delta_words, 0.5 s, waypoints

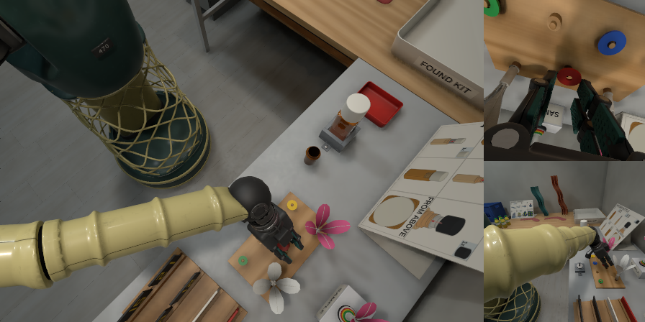R 77 717 26, 39 85 -36, 69 -1 73, 32. Camera 784, -5 94 34, 100 5 0

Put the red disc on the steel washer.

R left 78 up 19 away 76 tipaway 0 close 4
